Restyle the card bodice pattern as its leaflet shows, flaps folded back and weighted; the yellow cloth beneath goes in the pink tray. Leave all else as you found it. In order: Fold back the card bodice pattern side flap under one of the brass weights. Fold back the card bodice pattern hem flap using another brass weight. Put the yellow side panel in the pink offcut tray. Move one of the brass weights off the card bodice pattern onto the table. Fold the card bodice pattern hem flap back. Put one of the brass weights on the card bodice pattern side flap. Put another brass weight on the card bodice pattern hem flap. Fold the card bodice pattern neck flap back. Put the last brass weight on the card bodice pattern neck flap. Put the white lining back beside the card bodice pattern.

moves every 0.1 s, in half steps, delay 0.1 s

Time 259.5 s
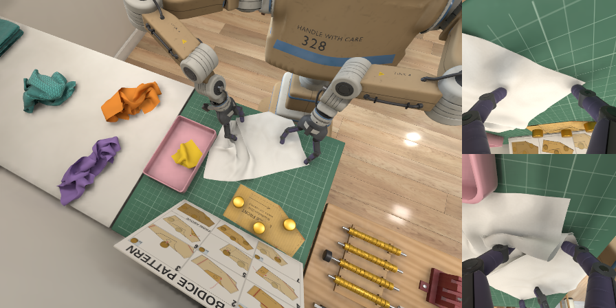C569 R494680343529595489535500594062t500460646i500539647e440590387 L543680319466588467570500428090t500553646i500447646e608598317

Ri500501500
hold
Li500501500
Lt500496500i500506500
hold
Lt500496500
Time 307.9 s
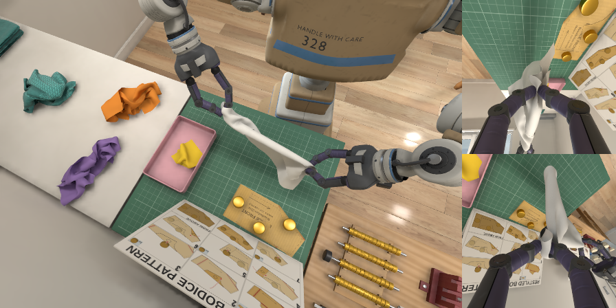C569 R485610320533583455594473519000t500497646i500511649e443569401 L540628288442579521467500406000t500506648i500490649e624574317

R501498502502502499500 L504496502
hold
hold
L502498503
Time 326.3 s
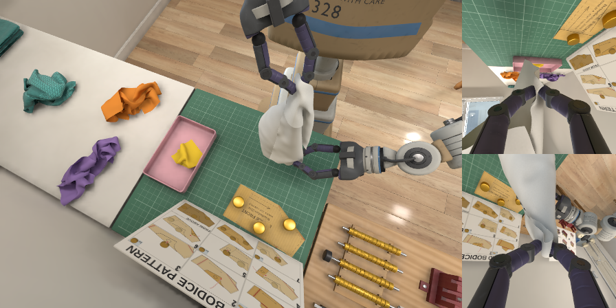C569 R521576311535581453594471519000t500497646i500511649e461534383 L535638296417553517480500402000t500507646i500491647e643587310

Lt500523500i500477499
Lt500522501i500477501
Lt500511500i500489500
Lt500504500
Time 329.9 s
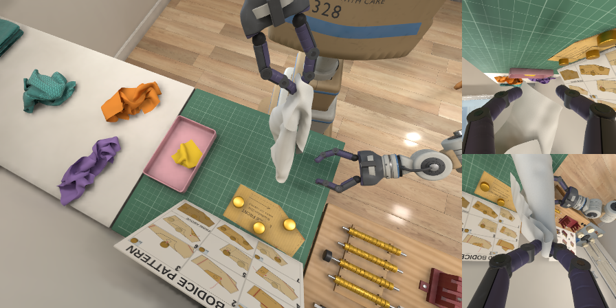C569 R521576311535581453594471519000t500497646i500511649e461534383 L553653294412547509490500401046t500532646i500469646e661599315

hold
hold
hold
hold
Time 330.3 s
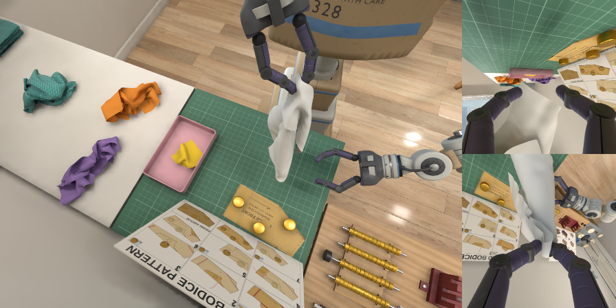C569 R521576311535581453594471519000t500497646i500511649e461534383 L553653294412547509490500401046t500532646i500469646e661599315

hold
hold
hold
hold
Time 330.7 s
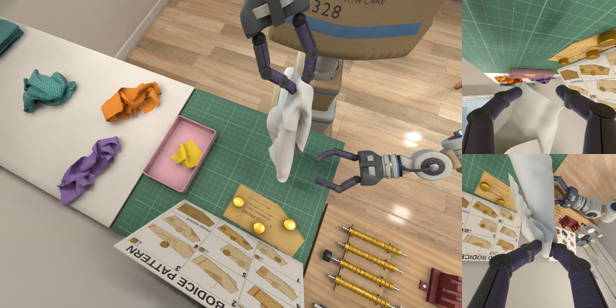C569 R521576311535581453594471519000t500497646i500511649e461534383 L553653294412547509490500401046t500532646i500469646e661599315

hold
hold
hold
hold
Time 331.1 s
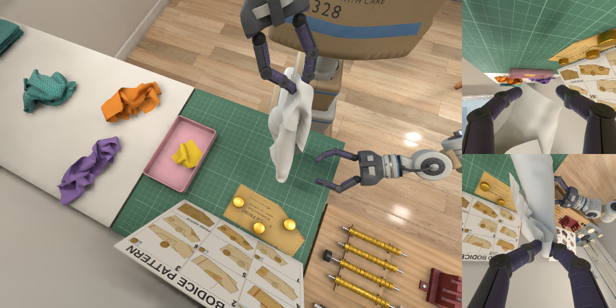C569 R521576311535581453594471519000t500497646i500511649e461534383 L553653294412547509490500401046t500532646i500469646e661599315

L486508507502514503500t500497500i500503500
L470518513502528506500t500495500i500504500
L462524516503536508500i500504500
L462524518503536508500i500504500
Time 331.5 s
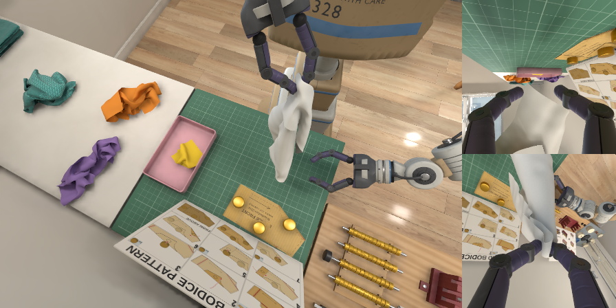C569 R521576311535581453594471519000t500497646i500511649e461534383 L549656296413544521477501403040t500528646i500471646e655600314

L462524518503536508500t500492498i500513497
L462522518503536508500t500497499i500503499
L458518521502530506500t500501501i500499501
L455512523501520504500t500504501
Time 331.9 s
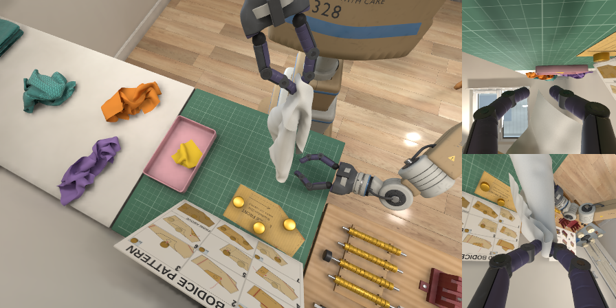C569 R521576311535581453594471519000t500497646i500511649e461534383 L540662300420538546450501413029t500523645i500478645e626605316

L453508527499510503500
L456500527498504501500
L464488522i500499500
L475476517
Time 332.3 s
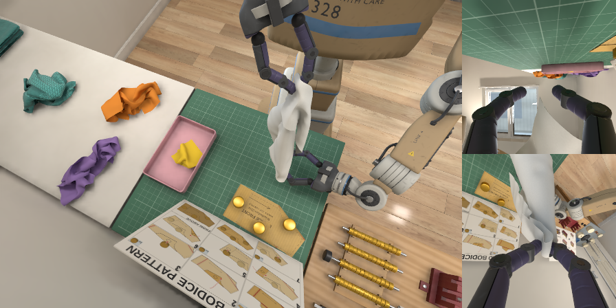C569 R520576311535581453594471519000t500497646i500511649e461534383 L531663304422537551445500416035t500526646i500475647e613608322

L486466512
L496462508
L499462506
L502464506
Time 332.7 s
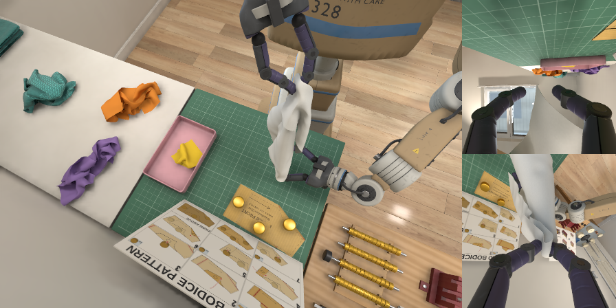C569 R520576311535581453594471519000t500497646i500511649e461534383 L527656306422537550446500416035t500526646i500474647e616602319

L503476505
hold
hold
hold
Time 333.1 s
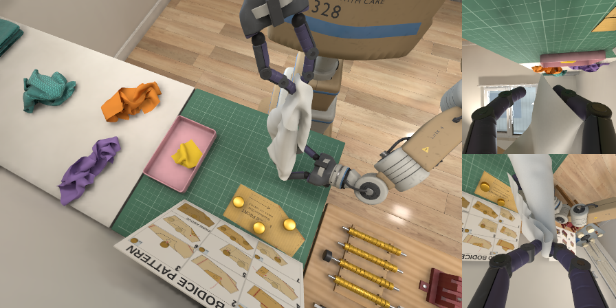C569 R520576311535581453594471519000t500497646i500511649e461534383 L527653306422537550446500416035t500526646i500474647e618601317

hold
hold
hold
hold
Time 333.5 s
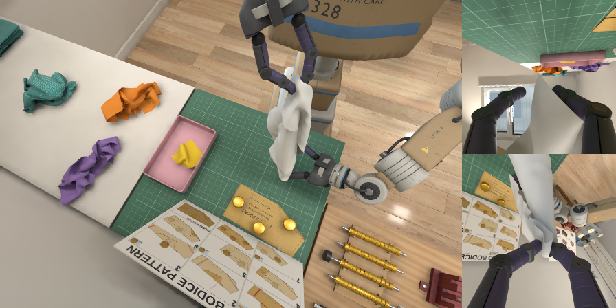C569 R520576311535581453594471519000t500497646i500511649e461534383 L527654306422537550446500416035t500526646i500474647e618601317

hold
hold
hold
hold
hold
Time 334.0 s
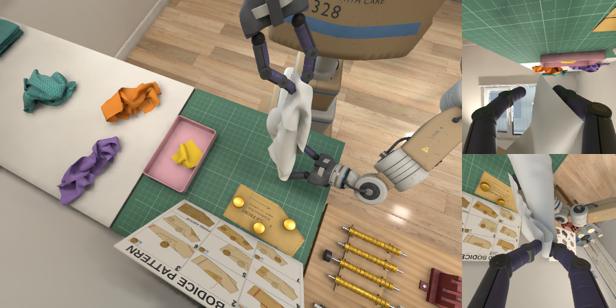C569 R520576311535581453594471519000t500497646i500511649e461534383 L527654306422537550446500416035t500526646i500474647e618601317

hold
Lt500496500i500505500
hold
Lt500496500i500505500
Lt500496500i500505500
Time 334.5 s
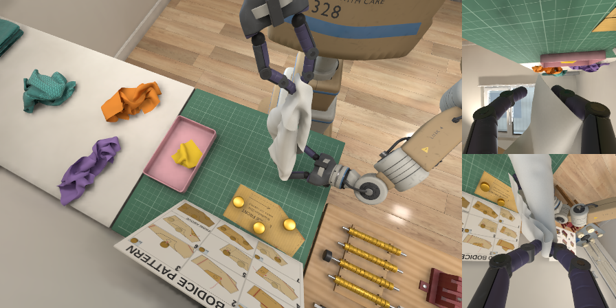C569 R520576311535581453594471519000t500497646i500511649e461534383 L527654306422537550446500416030t500524646i500477647e618601317

Lt500496500i500505500
Lt500496500i500505500
Lt500496500i500505500
Lt500496500i500505500
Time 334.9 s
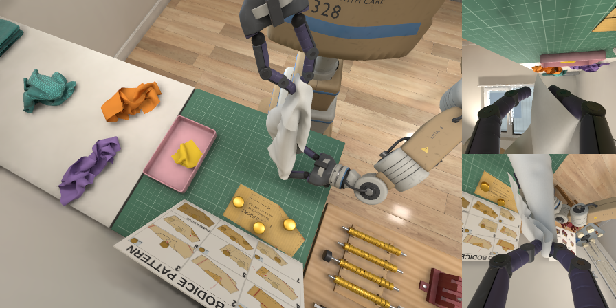C569 R520576311535581453594471519000t500497646i500511649e461534383 L527654306422537550446500416018t500518646i500483647e618601317

Lt500496500i500505500
Lt500496500i500505500
Lt500496500i500505500
Lt500496500i500506500
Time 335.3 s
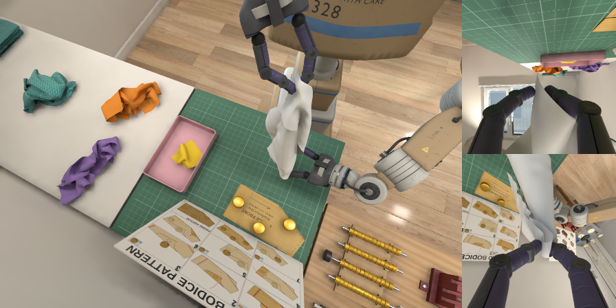C569 R520576311535581453594471519000t500497646i500511649e461534383 L527654306422537550446500416008t500513646i500489647e618601317

Lt500496500i500506500
Lt500496500i500506500
Lt500496500i500506499
Lt500495500i500506499
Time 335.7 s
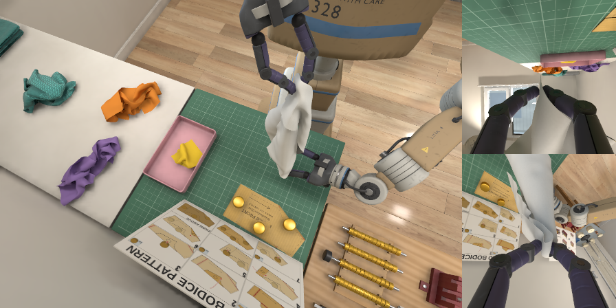C569 R520576311535581453594471519000t500497646i500511649e461534383 L527654306422537550446500416000t500510646i500494648e618601317

Lt500494500
Lt500495498i500508497
Lt500485492i500524487
Lt500476486i500537476
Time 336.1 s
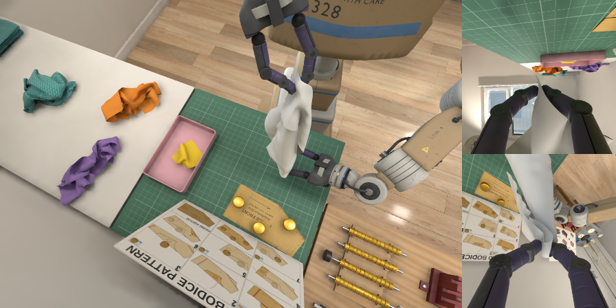C569 R520576311535581453594471519000t500497646i500511649e461534383 L527654306422537550446500416000t500508647i500493648e618601317

Lt500473483i500540471
Lt500474484i500539472
hold
hold
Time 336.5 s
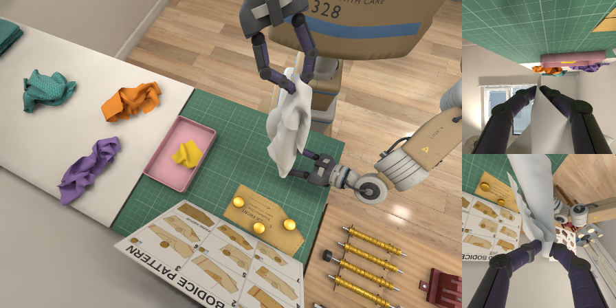C569 R520576311535581453594471519000t500497646i500511649e461534383 L527654306422537550446500416000t500506646i500496647e618601317

hold
hold
hold
hold
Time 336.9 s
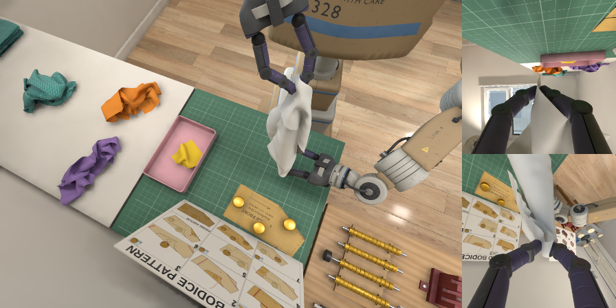C569 R520576311535581453594471519000t500497646i500511649e461534383 L527654306422537550446500416000t500506646i500495648e618601317

hold
hold
hold
hold
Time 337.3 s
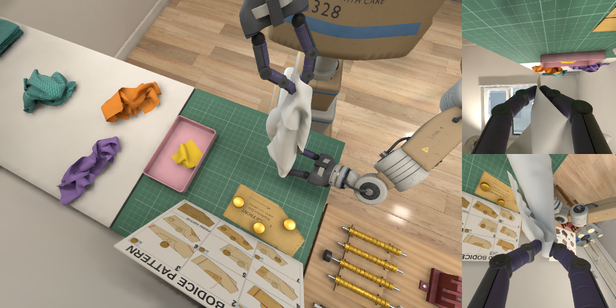C569 R520576311535581453594471519000t500497646i500511649e461534383 L527654306422537550446500416000t500506646i500495648e618601317

R494498509 L516492499499498498500
R483498514 L528484495498496497500
R477498516 L538478492498494497500
R475500517500498500500e480506521 L539476490498494497500
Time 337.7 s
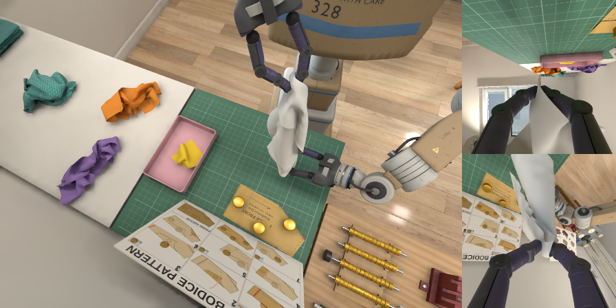C569 R517577313535581453594471519000t500497646i500511649e458535385 L532651305421539548448500414000t500506646i500495648e626598314

R472500519 L541474489498494497500
R470502520500496500500 L542468487497494495500
R470506520500496500500 L542464487497492492500
R470508520500496500500 L542462487497492492500
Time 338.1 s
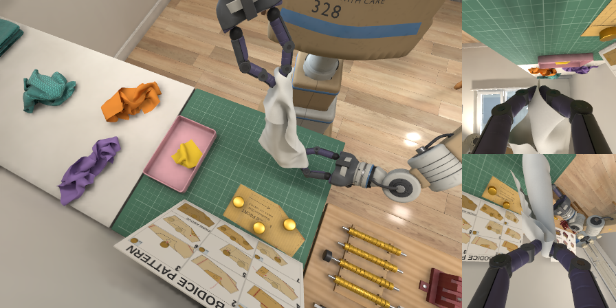C569 R512577316536581453593470521000t500497646i500511649e455536389 L539647302421543543452500412000t500506646i500495648e634595312

R468508521499496498500 L543460488497492492500
R470510520497494499500 L541454489496492493500
R470512520498494501500 L539448490496490491500
R473516521500494500500 L539444490496490491500
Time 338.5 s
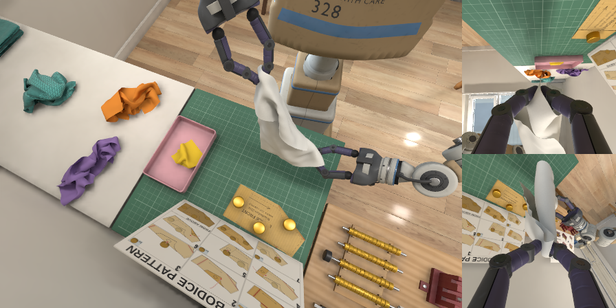C569 R505580319538580454592470524000t500497646i500511649e449541394 L547639299420548536458500409000t500506646i500495648e646588311

R473524521499492498500 L539438490496488491500
R471534522499490498500 L538432492497488488500t500475485
R471546522499488498500 L538424492496486486500
R473554521499486498500 L536418493494486484500
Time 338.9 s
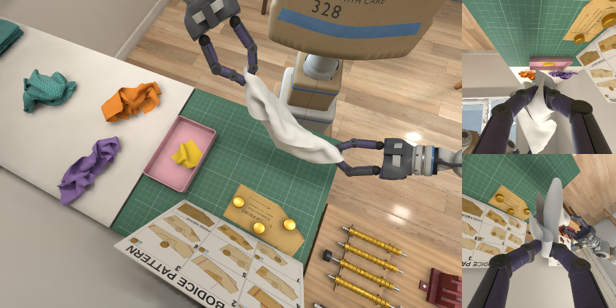C569 R499586323542579456590469530000t500497646i500511649e443547399 L555626296422556527467500406000t500506646i500495648e656578311

R478560517498486497500 L531416496497486485500
R482562517496486498500 L523418499497486485500
R492566513495486496500 L514418503496486483500
R500564507497488495500e488534511 L506424506496488483500e487432513
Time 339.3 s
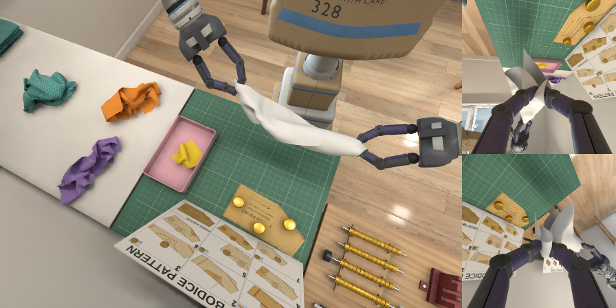C569 R494601327549577459585468541000t500497646i500511649e437559405 L561607295426566516479500402000t500506646i500495648e661563315

R513570501496486493500e491532501 L501424509497488485500
R524572496494486494500e494530492 L498426511499488484500
R533576492494486492500 L492426513499486484500
R538576489493486490500 L488430515499488484500
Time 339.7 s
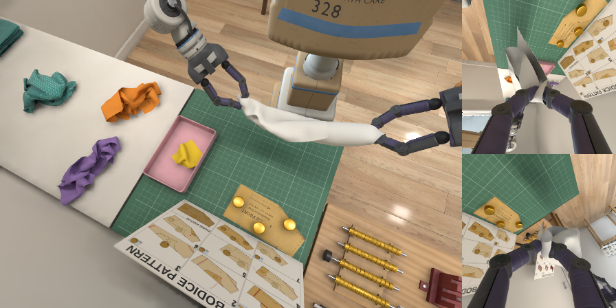C569 R498617326556573462579466551000t500497646i500511649e436566404 L560592296433574508489500401000t500506646i500495648e656549318

R542570487493488490500 L488436515497488485500
R543560485493490490500 L488442515498488487500
R542548487494494492500 L488452515499490488500
R540538488493496493500 L488460515499490488500
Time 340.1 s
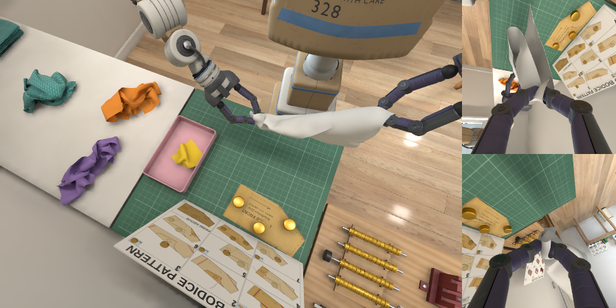C569 R505629323564568464573463557000t500497646i500511649e436571399 L558582298440580502496500400000t500506646i500495648e650540322

R540530488494496492500 L486464514501490490500
R538526489496498493500 L484468516499492491500
R537524487496498493500 L482472517500492493500
R537520487496498493500 L482474517500492493500
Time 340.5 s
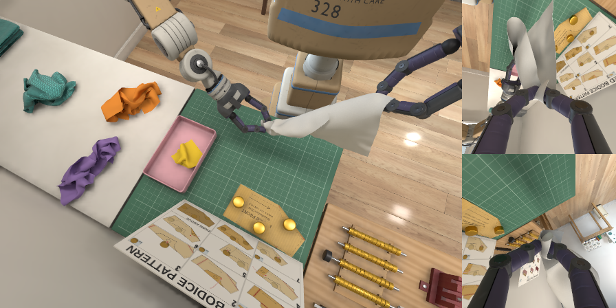C569 R514637320568563463569461561000t500497646i500511649e438577392 L554575301446584498503500400000t500506646i500495648e640531328

R537516487497498495500e512512468 L481476515500492493500
R537512490497498495500e512508468 L481480515499492496500
R534510489497500495500 L481484515499494496500
R531508489 L484488516499494496500
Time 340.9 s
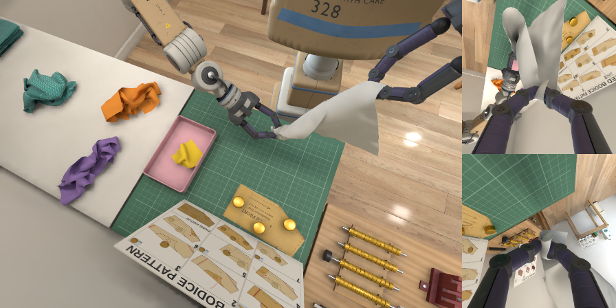C569 R520640318571560463567459563000t500497646i500511649e440578388 L550571304449586496508500400000t500506646i500495648e633528332

R529504490498500497500 L484490516
R524500493498500497500 L486492512501496497500
R518498498 L493494507
hold
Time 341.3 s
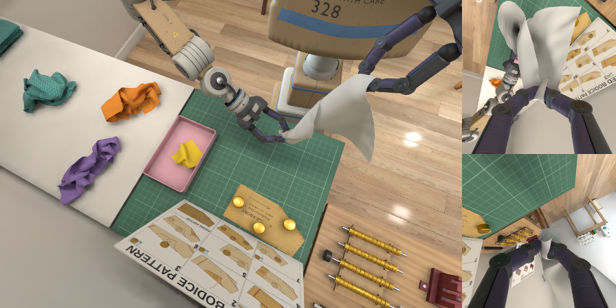C569 R526641315572558462566459563000t500497646i500511649e442581383 L546570306452588495511500401000t500506646i500495648e626526336

hold
hold
hold
hold
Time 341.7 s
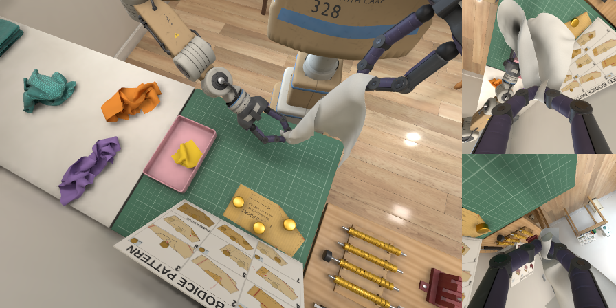C569 R526641315572558462566459563000t500497646i500511649e442581383 L546570306452588495511500401000t500506646i500495648e626526336

hold
hold
hold
hold
